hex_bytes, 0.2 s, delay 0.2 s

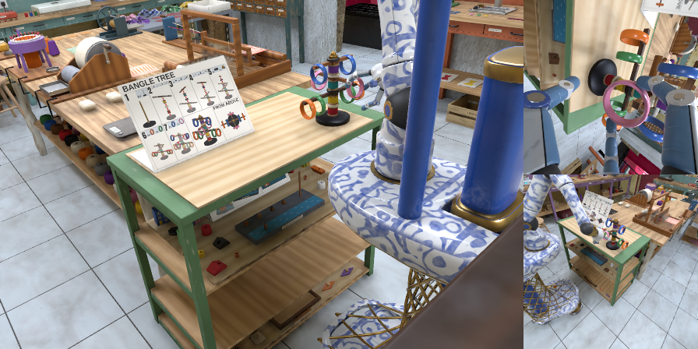R 301 555 1446, -59 66 46, -18 -67 72, 86, tips 0 -58 147, 46 22 146, -38 23 146. Base. Camera 1560, -4 51 86, 100 7 0

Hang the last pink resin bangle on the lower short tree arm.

8048318477ED7F48097E5800800800800800800800800800800800800
